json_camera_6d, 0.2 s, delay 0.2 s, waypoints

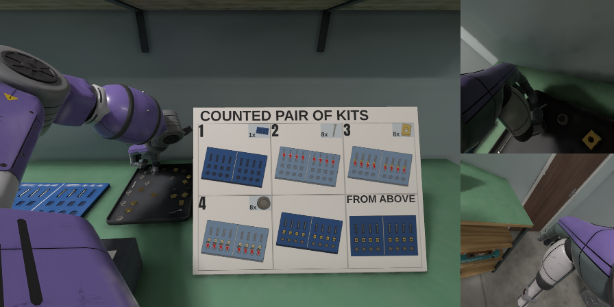R 424 220 -148, 12 83 55, 69 -47 55, 96, tips 15 -12 123, 21 106 124, 4 106 125, -13 107 122. L -267 57 700, -14 85 51, 86 36 -37, 4, tips 18 -33 106, 18 -61 108, 6 -43 73, -10 -40 65. Base. Head 45 27. Camera 370, 0 -89 -45
{"right": {"position": [0.424, 0.220, -0.148], "rotation": [-0.709, -0.314, 0.632, 0.694, -0.468, 0.546], "gripper": 0.096, "thumb": [0.015, -0.012, 0.123], "index": [0.021, 0.106, 0.124], "middle": [0.004, 0.106, 0.125], "ring": [-0.013, 0.107, 0.122]}, "left": {"position": [-0.267, 0.057, 0.700], "rotation": [0.500, -0.381, 0.778, 0.855, 0.359, -0.374], "gripper": 0.004, "thumb": [0.018, -0.033, 0.106], "index": [0.018, -0.061, 0.108], "middle": [0.006, -0.043, 0.073], "ring": [-0.010, -0.040, 0.065]}, "base": [0.000, 0.000, 0.000], "head": [0.787, 0.463]}

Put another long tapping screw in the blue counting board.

{"right": {"position": [0.424, 0.220, -0.148], "rotation": [-0.709, -0.315, 0.631, 0.695, -0.469, 0.546], "gripper": 0.096, "thumb": [0.015, -0.012, 0.123], "index": [0.021, 0.106, 0.124], "middle": [0.004, 0.106, 0.125], "ring": [-0.013, 0.107, 0.122]}, "left": {"position": [-0.267, 0.063, 0.702], "rotation": [0.503, -0.386, 0.774, 0.854, 0.361, -0.375], "gripper": 0.003, "thumb": [0.018, -0.033, 0.107], "index": [0.018, -0.061, 0.107], "middle": [0.006, -0.044, 0.074], "ring": [-0.010, -0.040, 0.067]}, "base": [-0.001, 0.000, 0.000], "head": [0.782, 0.465]}
